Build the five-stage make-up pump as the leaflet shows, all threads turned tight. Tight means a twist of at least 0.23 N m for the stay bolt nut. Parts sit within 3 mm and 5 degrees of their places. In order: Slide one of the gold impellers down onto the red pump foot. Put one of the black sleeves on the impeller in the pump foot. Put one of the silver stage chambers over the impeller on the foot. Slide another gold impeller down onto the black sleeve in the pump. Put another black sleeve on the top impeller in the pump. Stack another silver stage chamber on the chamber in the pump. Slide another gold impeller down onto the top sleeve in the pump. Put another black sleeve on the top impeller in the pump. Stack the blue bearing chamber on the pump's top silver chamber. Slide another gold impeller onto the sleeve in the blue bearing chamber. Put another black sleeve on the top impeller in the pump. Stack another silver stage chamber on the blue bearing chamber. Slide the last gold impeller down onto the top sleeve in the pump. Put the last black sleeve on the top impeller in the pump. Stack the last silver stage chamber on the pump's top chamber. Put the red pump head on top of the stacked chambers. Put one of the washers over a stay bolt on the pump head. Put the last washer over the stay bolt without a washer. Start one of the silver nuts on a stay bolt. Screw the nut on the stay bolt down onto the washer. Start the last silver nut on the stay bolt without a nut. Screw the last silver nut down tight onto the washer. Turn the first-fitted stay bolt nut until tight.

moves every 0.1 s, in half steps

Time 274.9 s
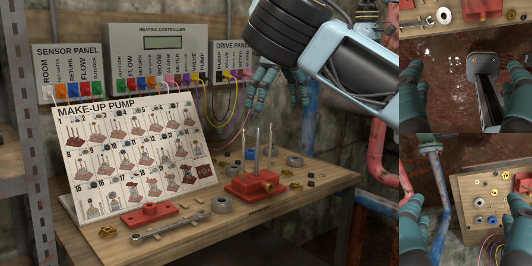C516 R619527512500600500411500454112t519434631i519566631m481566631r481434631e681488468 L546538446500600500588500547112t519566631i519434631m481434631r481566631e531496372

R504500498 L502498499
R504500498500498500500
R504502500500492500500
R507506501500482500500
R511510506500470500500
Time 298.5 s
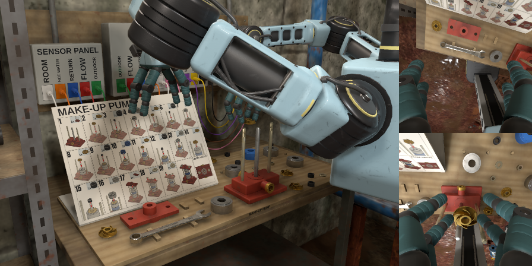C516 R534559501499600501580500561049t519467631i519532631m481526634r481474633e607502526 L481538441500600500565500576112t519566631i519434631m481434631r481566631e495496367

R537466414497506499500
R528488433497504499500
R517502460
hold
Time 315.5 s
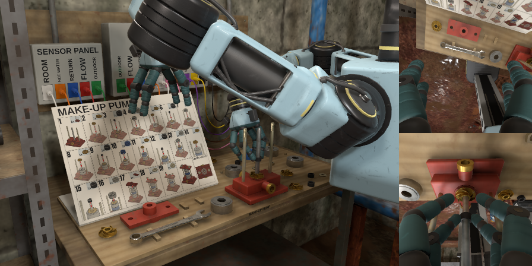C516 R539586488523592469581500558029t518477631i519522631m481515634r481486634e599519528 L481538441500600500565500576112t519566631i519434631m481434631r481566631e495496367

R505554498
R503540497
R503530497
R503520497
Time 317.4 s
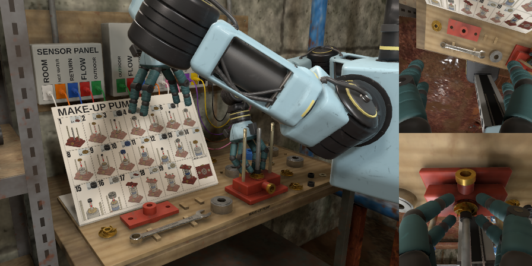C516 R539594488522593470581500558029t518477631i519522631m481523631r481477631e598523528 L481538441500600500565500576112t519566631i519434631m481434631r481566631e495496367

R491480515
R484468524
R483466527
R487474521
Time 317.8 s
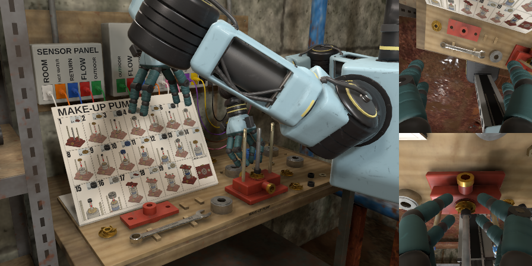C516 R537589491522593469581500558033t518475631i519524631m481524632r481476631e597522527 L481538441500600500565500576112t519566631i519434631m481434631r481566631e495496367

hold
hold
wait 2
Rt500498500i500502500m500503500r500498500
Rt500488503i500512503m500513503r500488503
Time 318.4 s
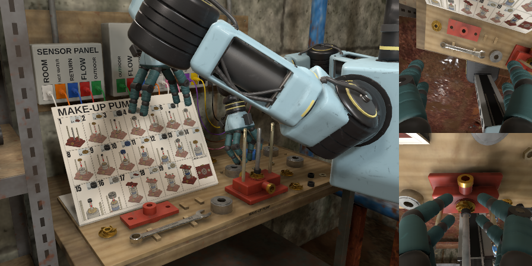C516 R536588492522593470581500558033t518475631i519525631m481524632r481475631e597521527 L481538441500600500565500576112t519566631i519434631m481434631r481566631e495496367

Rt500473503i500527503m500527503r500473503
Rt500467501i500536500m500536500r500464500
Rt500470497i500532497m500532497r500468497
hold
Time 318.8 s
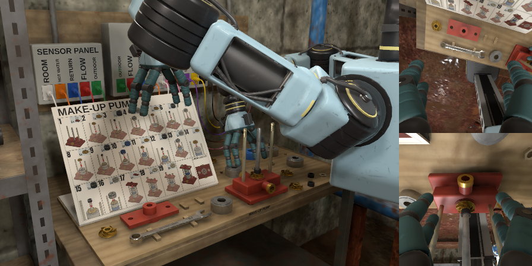C516 R536588492522593470581500558097t518442633i519556633m481556634r481444634e597521527 L481538441500600500565500576112t519566631i519434631m481434631r481566631e495496367

Ri500510498
hold
hold
R509500520498488501500t500512500i500488500m500489500r500512500
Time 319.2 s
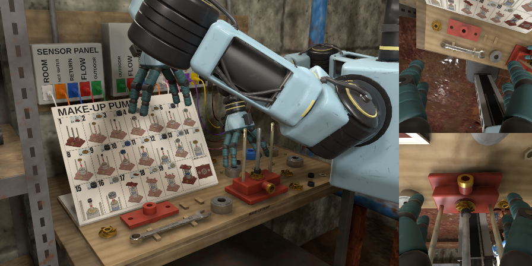C516 R536588492522593470581500558112t518434631i519566631m481566631r481435631e597521527 L481538441500600500565500576112t519566631i519434631m481434631r481566631e495496367

R517502545497474499500i500488500
R527504578495458498500t500511500m500489500r500512500
R535506600496444495500t500510499i500490499m500490499r500510499
R542508615495436493500t500511498i500490500m500490500r500511499
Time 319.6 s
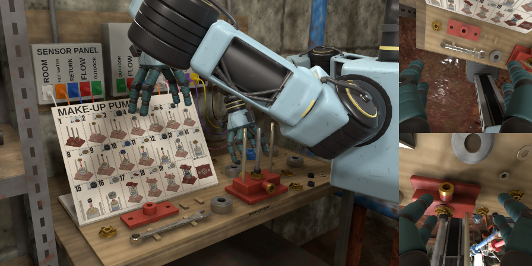C516 R540589505530592473565501576085t518450631i519552631m481552631r481449631e599523528 L481538441500600500565500576112t519566631i519434631m481434631r481566631e495496367

R547508622497430493500t500511494i500489497m500489497r500511494e501506502
R550508624496428491500t500514486i500489490m500489490r500513488e500500500
R550508624498428490500t500516483i500486485m500487485r500517482
R552508624498428490500t500513486i500485484m500485484r500514485
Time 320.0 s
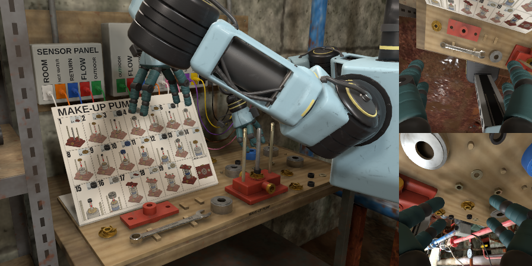C516 R548590526543589486530501595052t519469616i519537622m481537622r481467619e600524529 L481538441500600500565500576112t519566631i519434631m481434631r481566631e495496367

R551510622500428491500t500509490i500487486m500487486r500511488
R554512623502426490500t500503496i500491490m500490490r500508493
R555514620502424490500t500502498i500493494m500493494r500502497
R556520618504424489500t500503499i500498498m500498498r500502498
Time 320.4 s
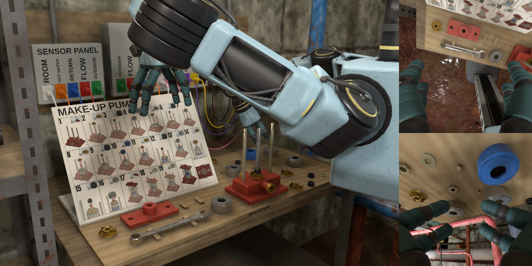C516 R556592544549587502494501600035t519474610i519526610m481526610r481475610e602524530 L481538441500600500565500576112t519566631i519434631m481434631r481566631e495496367

R552528608504424489500t500501500r500499500
R541534585505438491500t500505497i500494497m500494497r500507496
R530536559504454494500t500501499i500498499m500498499r500502499
R515526530504472498500t500505497i500492496m500493496r500508496
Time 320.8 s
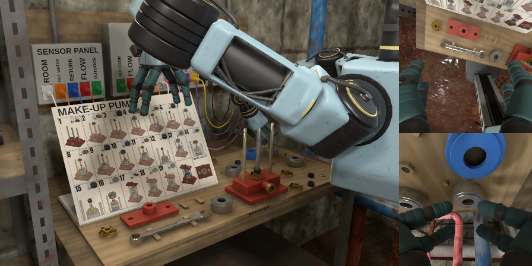C516 R564598561549584523456501590028t518478608i519522608m481522608r481478608e607525532 L481537441500600500565500576112t519566631i519434631m481434631r481566631e495496367

R508514514t500499501i500501501m500501501r500499501
hold
hold
hold
Ri500501500m500501500
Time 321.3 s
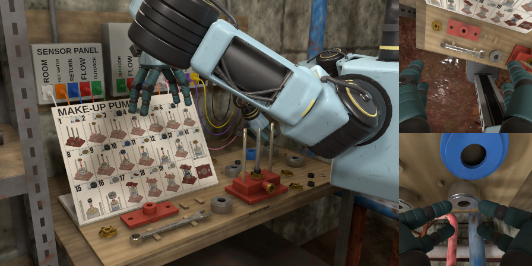C516 R564599562548584525453500588030t518477609i519523609m481523609r481477609e608525532 L481538441500600500565500576112t519566631i519434631m481434631r481566631e495496367

hold
hold
R501498497
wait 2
Rm500493504r500507504
hold
Rm500493504r500507504
Rm500495504r500504504
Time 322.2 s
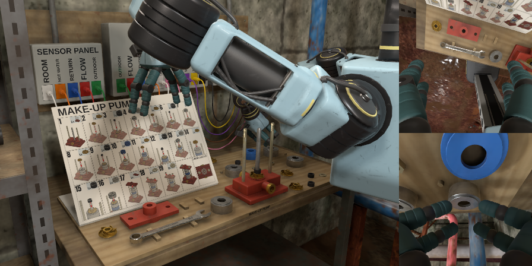C516 R564599562548584525453500588030t518477609i519523609m481517613r481483613e608525532 L481538441500600500565500576112t519566631i519434631m481434631r481566631e495496367

Rm500498505r500501505
Rm500501505r500499505
Rm500503505r500497505
Rm500505505r500496505
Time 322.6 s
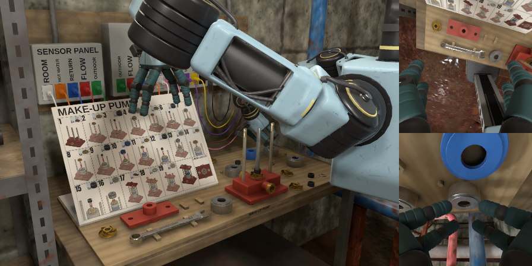C516 R564599562548584525453500588030t518477609i519523609m481518619r481483619e608525532 L481538441500600500565500576112t519566631i519434631m481434631r481566631e495496367

Rm500505505r500495505
Rm500505505r500495505
Rm500505504r500494504
Rm500506504r500494504
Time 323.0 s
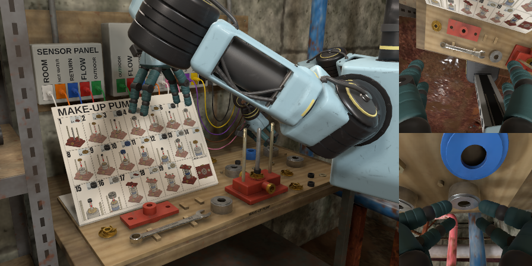C516 R564599562548584525453500588030t518477609i519523609m481524624r481477624e608525532 L481538441500600500565500576112t519566631i519434631m481434631r481566631e495496367

Rm500506504r500494504
Rm500506504r500494504
R501506497m500507503r500494503
R503518497m500507503r500493503
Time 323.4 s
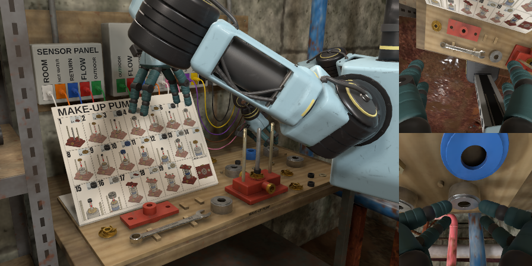C516 R564600562548584525453500588030t518477609i519523609m481531629r481470628e608525532 L481537441500600500565500576112t519566631i519434631m481434631r481566631e495496367

R505530496502502499500m500507503r500493503
R505536498
R505538498
R504536498500500500500
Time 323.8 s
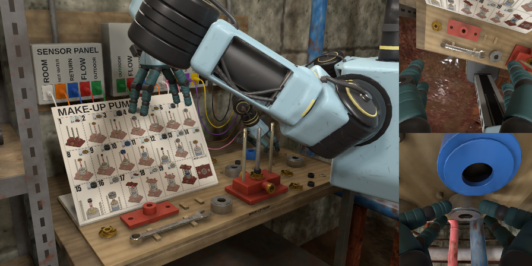C516 R564606562548584525454500589030t518477609i519523609m481537631r481463631e607528532 L481538441500600500565500576112t519566631i519434631m481434631r481566631e495496367

R504528498
hold
hold
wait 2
Rm500486500r500514500
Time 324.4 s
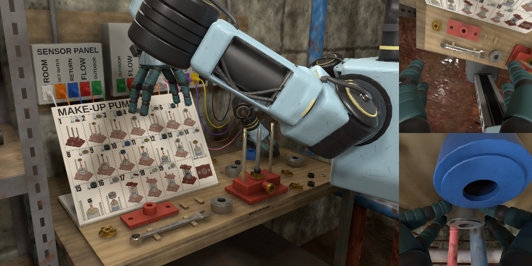C516 R565609562548584525453500588030t518477609i519523609m481537631r481463631e606530532 L481537441500600500565500576112t519566631i519434631m481434631r481566631e495496367

hold
Rm500484499r500515500
Rm500481498r500518498
Rm500481497
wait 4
R500480496500502500500
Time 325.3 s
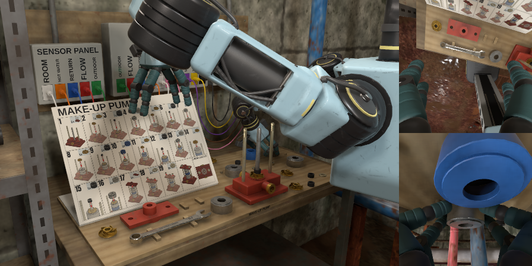C516 R565608561548584525453500588030t518477609i519523609m481534633r481466633e606530532 L481538441500600500565500576112t519566631i519434631m481434631r481566631e495496367

R497460488500506500500
R486436467500520500500
R474422441500534500500
R463418416500546500500e464470483
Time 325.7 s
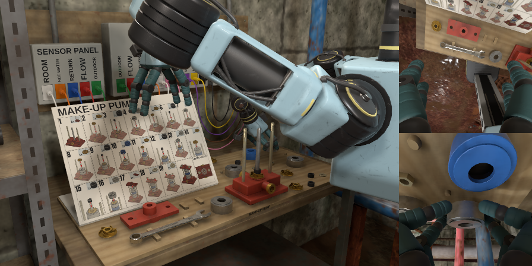C516 R563600557550584521461500592030t518477609i519523609m481533633r481466633e606527532 L481537441500600500565500576112t519566631i519434631m481434631r481566631e495496367

R458416403500554500500
R453418398500558500500
R453416398499560498500e455468472
R455418397499560498500e457466471
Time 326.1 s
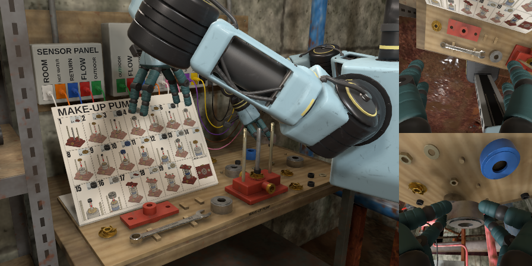C516 R556589543554584507488500599030t518477609i519523609m481533633r481466633e599522528 L481538441500600500565500576112t519566631i519434631m481434631r481566631e495496367

R456418395499560498500e460456467
R456420395500560500500e465458470
R456420395500560500500e472460471
R454418396498560501500e471468473
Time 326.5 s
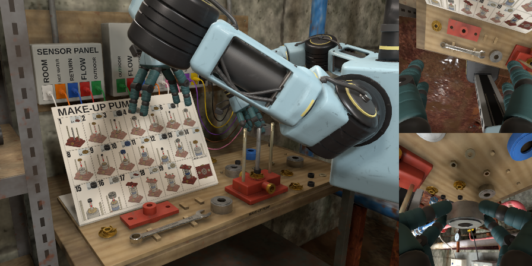C516 R547574523552584487526499597030t518477609i519523609m481533633r481466633e594514524 L481538441500600500565500576112t519566631i519434631m481434631r481566631e495496367

R455418397497558499500e478472475
R457420397497560499500e486472478
R463426392497560499500e495470483
R481442386498564501500
